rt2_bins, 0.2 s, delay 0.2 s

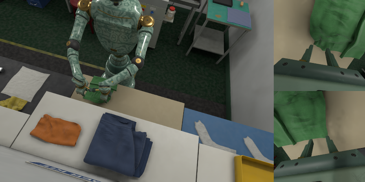R 590 -95 59, 0 1 -100, 100 0 0, 42. L 583 89 58, 0 0 -100, -100 0 0, 43. Base. Camera 1037 349 1198, -46 -3 -89, -26 96 10

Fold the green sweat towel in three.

0 132 129 120 128 128 127 157 131 127 120 128 128 128 156 128 128 128
